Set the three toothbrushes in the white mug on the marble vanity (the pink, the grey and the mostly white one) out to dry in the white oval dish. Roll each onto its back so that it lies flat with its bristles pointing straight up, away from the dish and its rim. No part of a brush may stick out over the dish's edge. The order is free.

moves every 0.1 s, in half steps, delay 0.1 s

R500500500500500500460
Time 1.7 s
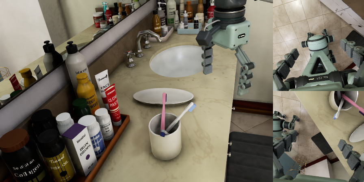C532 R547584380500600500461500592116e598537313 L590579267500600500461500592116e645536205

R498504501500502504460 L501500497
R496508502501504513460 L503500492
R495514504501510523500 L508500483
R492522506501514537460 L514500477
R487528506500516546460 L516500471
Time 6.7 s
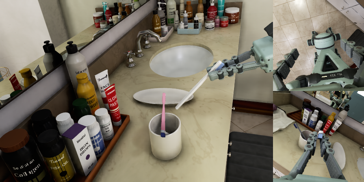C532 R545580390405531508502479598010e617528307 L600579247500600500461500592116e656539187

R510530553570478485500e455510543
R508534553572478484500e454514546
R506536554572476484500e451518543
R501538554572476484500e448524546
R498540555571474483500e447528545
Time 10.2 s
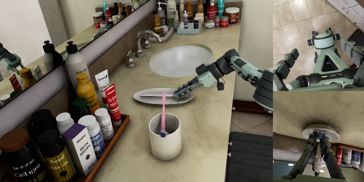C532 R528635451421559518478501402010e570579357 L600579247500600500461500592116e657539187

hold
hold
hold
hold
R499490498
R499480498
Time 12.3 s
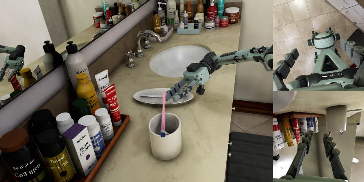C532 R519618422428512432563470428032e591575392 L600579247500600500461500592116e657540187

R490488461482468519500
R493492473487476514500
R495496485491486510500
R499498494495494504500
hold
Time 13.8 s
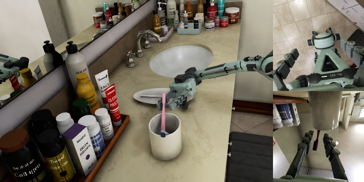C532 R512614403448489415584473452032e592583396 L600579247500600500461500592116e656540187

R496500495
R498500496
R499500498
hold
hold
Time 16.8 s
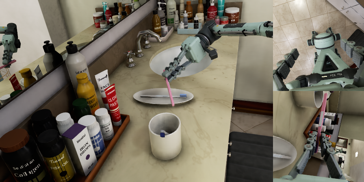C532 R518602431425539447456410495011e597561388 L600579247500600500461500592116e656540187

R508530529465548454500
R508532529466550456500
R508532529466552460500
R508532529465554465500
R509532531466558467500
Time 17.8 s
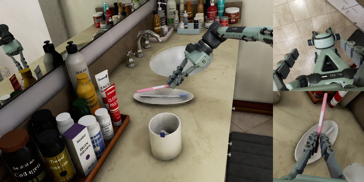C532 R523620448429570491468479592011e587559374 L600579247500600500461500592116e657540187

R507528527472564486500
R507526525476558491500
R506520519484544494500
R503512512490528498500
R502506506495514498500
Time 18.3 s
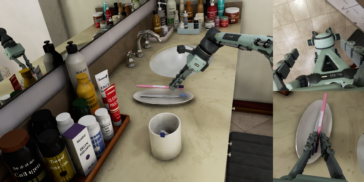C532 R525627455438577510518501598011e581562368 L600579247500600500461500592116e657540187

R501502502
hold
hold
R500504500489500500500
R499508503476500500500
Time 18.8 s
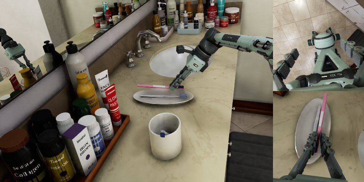C532 R525628455439578511522504598011e581563367 L600579247500600500461500592116e657540187

R498512505470498500500
R500512504468498501500
R502512504472500501500
R501512502478500501500
R498512501487500501500
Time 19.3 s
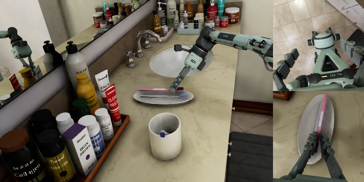C532 R525631456439579489521530593011e586569382 L600579247500600500461500592116e657540187

R498510501
R500508500
R500504500500500500510
R500502500500500500506
hold
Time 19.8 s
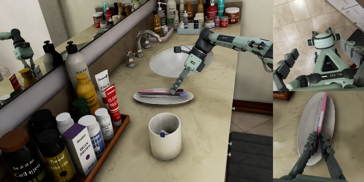C532 R524633457439578486521534592012e587572385 L600579247500600500461500592116e656540187

hold
hold
hold
hold
hold
R501490502500500500515
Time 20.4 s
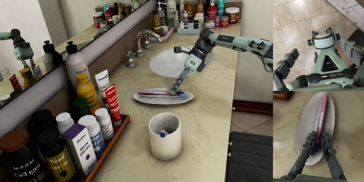C532 R524633457439578486521533592018e587572385 L600579247500600500461500592116e657540187

R501478502
R499464494504496498500
R497452482511492495500
R491448458520482491500
R485448435530474489500
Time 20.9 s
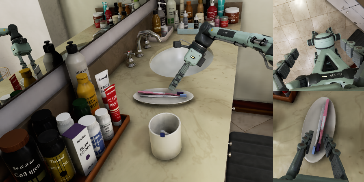C532 R524626455441579487519529594033e587568382 L600579247500600500461500592116e656540187

R480452417537466484500
R477456406541462480500
R478460403541460478500
R479462400537456475500
R479466400534454472500
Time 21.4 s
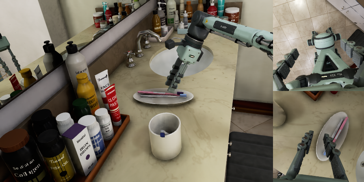C532 R519612432455589501489494599033e578559353 L600579247500600500461500592116e656540187

R478468398533454471500e490502402
R477472397533452471500 Le505496502
R477474397530452468500
R476476399524452466500
R475480397524452464500
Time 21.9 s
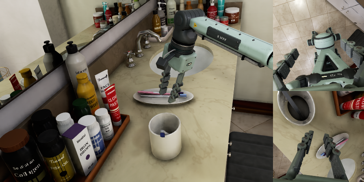C532 R514603404477596516443473578033e575560325 L600579247500600500461500592116e657539188

R477484397521452463500
R476486395518450462500
R477490401514454461500
R479494411511460465500
R485496435506470473500
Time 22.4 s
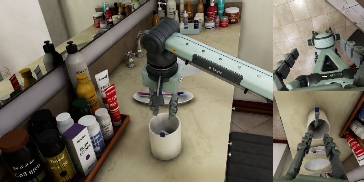C532 R507599375501595531408489537033e574567311 L600579247500600500461500592116e657539188

R491498458504480483500
R497500482501490491500
hold
hold
hold
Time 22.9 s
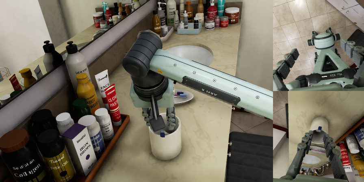C532 R505598364510593536402502521033e573569311 L600579247500600500461500592116e657539188

R500500500
hold
R501504502
R502510504
R501522508502498499500
R502532510501498497500
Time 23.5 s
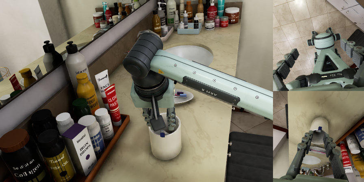C532 R505599365510593536402502521033e573569310 L600579247500600500461500592116e657539188

R503536512
R503532512
R502524510
R502514506
R502508504502500499468
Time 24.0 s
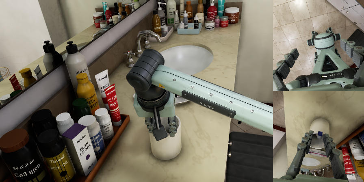C532 R506608368510593536402503520033e572573307 L600579247500600500461500592116e657539188

R501504502
hold
hold
R500500500
hold
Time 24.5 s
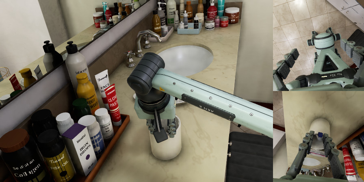C532 R506609368511592537402503520023e572574307 L600579247500600500461500592116e657539188

hold
hold
hold
R504498500499500507500
R509494501496502517500e521478467
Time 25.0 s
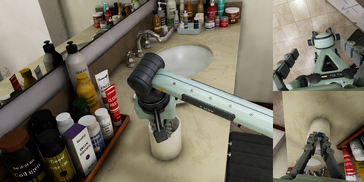C532 R506609368511592537402503520010e572574307 L600579247500600500461500592116e657539188

R516488502493504529500
R523484503491506539500
R529484507487510545500
R531484511481512547500
R529486516476512545500
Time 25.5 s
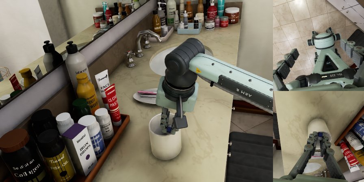C532 R511606369483594529407475526010e582566294 L600579247500600500461500592116e657539188

R528490520473512542500
R528494525467512540500
R529496527464512537500
R526498530460512534500e522440556
R522502532455512532500
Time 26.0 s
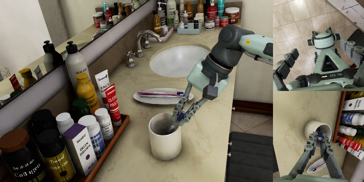C532 R519603375447585507427451548010e591552296 L600579247500600500461500592116e657539187

R521504534451512528500
R518508536449512524500
R511512536447512519500
R508516538443512514500
R502518536443510509500
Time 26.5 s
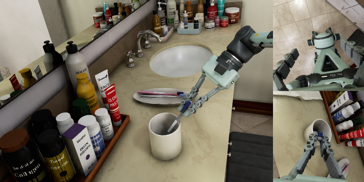C532 R524605385427565478446465577010e593539321 L600579247500600500461500592116e657539187

R499518533450508504500
R498516525461506501500
R500510515475502502522
R501506506489502500500
R501504502497502499500
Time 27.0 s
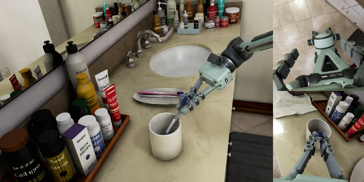C532 R524609393422547458452499588010e593539347 L600579247500600500461500592116e657539187

R500502500
hold
hold
hold
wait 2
R508494503
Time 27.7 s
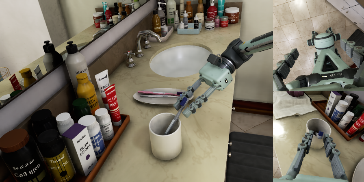C532 R524610393422547458453500588032e593540347 L600579247500600500461500592116e657539188

R517486510
R529478516503500497500
R537472521505500491500
R536468517509500481500
R530468515513500470500
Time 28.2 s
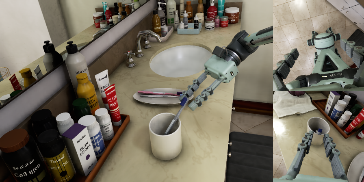C532 R530605396424550459453499588032e595537347 L600579247500600500461500592116e657539188

R520470511519500463500
R511474506522498460500
R500478500521498458500
R492482497521500458500
R485488491521500458500
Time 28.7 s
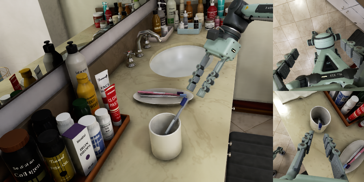C532 R535597399447579471452500588032e591540335 L600579247500600500461500592116e657539188

R477490488522500460500
R470496485522500460500
R463500481522500460500
R456504478520500461500
R455506476517500464500
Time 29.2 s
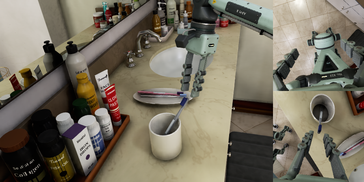C532 R528595395483598491452500588032e581551328 L600579247500600500461500592116e657539188

R464506483513500475500
R476504489509500485500
R489502494
R497500497500500500500
R500500500
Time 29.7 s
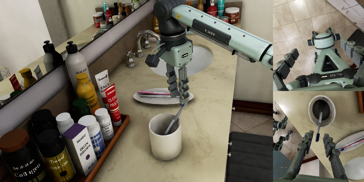C532 R520596391505600503453500588032e574560332 L600579247500600500461500592116e657539187

hold
hold
R500508500497504499500
R498518501492508497500
R497530503489512494500
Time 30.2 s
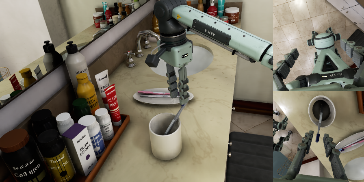C532 R520596391505600502454501589032e574560332 L600579247500600500461500592116e657539188

R497538503488514492500
R498536501491512495500
R499530498495506498500
R502520499497502499500
R502512499498502501468
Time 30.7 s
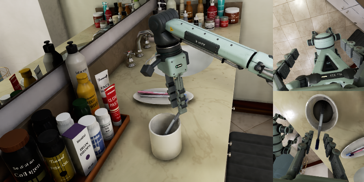C532 R519606391510599492463511592032e572565337 L600579247500600500461500592116e657539188

R500508500
R500504500500500500500
hold
hold
hold
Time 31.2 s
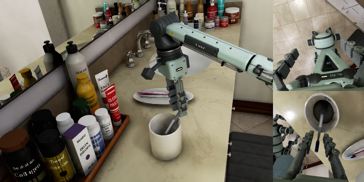C532 R520608391510599492464511593026e572565337 L600579247500600500461500592116e657539188

hold
hold
hold
R506492504
R514480507e511482504
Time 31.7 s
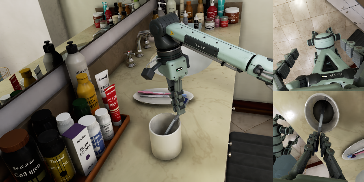C532 R520608391510599492464511593010e572565337 L600579247500600500461500592116e657539188

R525466513e521464508
R534454518e524458511
R540446522e523464512
R542442521e527462517
R539436520e532458523
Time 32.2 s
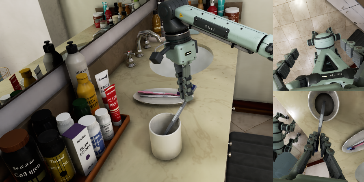C532 R527597395509599492464511593010e577557339 L600579247500600500461500592116e657539188

R534434518e529466527
R521440519501502502500e523478529
R510452522503506507500e519482524
R500486535506512515500
R492522547508516525500
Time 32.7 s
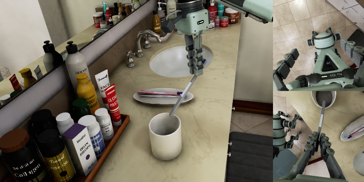C532 R534581401507599492466509593010e584548346 L600579247500600500461500592116e657539188

R486554558510520533500
R485570565510524537500
R484576568510526537500
R484576568508526538500
R484576568507524541500e502498506
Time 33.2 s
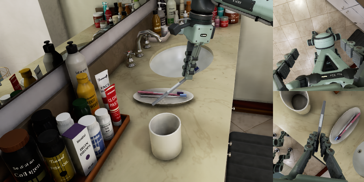C532 R531595417476597501485495599010e584547342 L600579247500600500461500592116e657539188

R484576568505524541500e506496519
R484576568502524540500e507500532
R483576566500524541500
R484572564500522539500
R489564559501518537500
